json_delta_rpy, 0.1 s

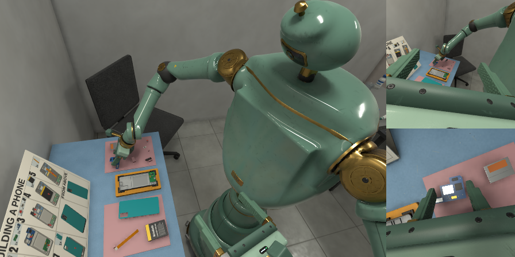R 470 -451 35, 47 -21 -86, -40 -91 0, 56. L 346 128 455, 3 -99 -10, -99 -2 -10, 110. Base. Camera 542 258 898, -41 -58 -70, -86 50 9

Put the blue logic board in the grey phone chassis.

{"right": {"position": {"x": 1.1, "y": -0.3, "z": -4.3}}}
